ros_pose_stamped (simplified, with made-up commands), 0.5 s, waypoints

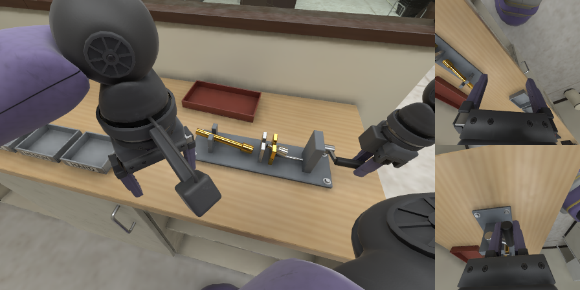R 155 -405 93, 11 11 -99, -71 71 0, 18. L 272 -54 189, 0 0 -100, 0 100 0, 68. Camera 110 -44 422, 55 -33 -76, -51 -86 0
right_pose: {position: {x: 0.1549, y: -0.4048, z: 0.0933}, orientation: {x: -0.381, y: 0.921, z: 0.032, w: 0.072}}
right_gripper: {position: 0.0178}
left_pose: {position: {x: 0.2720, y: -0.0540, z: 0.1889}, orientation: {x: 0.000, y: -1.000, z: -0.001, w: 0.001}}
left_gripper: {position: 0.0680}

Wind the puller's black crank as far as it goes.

right_pose: {position: {x: 0.1876, y: -0.4360, z: 0.1193}, orientation: {x: -0.377, y: 0.923, z: 0.030, w: 0.072}}
right_gripper: {position: 0.0103}
left_pose: {position: {x: 0.2720, y: -0.0541, z: 0.1888}, orientation: {x: 0.000, y: -1.000, z: 0.000, w: 0.001}}
